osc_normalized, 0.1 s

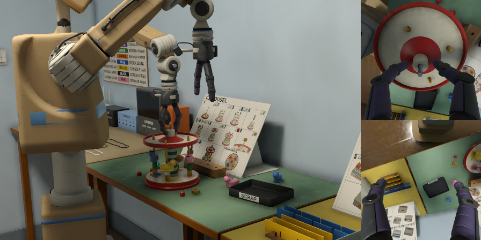R 389 -128 1160, 0 0 -100, 0 100 0, 126, tips 0 -74 146, 0 74 147. L 378 266 978, 0 0 -100, 76 65 0, 46, tips 0 32 146, 0 -31 146. Base. Camera -28 -1507 1356, 24 95 -18, 97 -25 -3

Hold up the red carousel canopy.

[0.000, 0.000, 0.000, 0.000, 0.000, 0.000, -1.00, 0.000, 0.000, 0.000, 0.000, 0.000, 0.000, -0.001, -0.001, -0.004, 0.000, 0.000, 0.000, 0.28, 0.000, 0.000, 0.000, 0.000, 0.000, 0.000, 0.000, 0.000, 0.000]
